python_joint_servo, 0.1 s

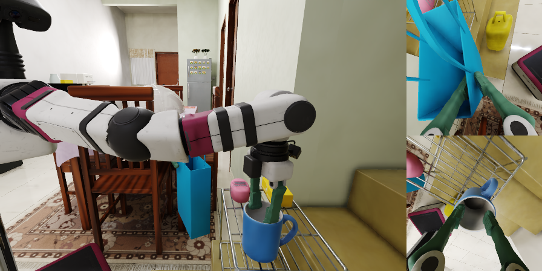R joints 33 78 38 -120 102 -14, 375 -612 414, 0 0 -100, -46 -89 0, 39. L joints 64 -13 32 -142 82 -85, 488 -172 338, -12 -58 -80, -95 31 -8, 2. Torso joints 520. Camera 51 -762 663, 68 69 -26, 71 -70 1
right.servo_j([0.568, 1.362, 0.671, -2.088, 1.788, -0.251])
right.gripper.move(0.039)
left.servo_j([1.125, -0.223, 0.551, -2.473, 1.430, -1.484])
left.gripper.move(0.002)
torso.move(0.520)

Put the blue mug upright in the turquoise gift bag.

right.servo_j([0.560, 1.366, 0.682, -2.080, 1.789, -0.244])
right.gripper.move(0.055)
left.servo_j([1.121, -0.223, 0.558, -2.473, 1.432, -1.484])
left.gripper.move(0.000)
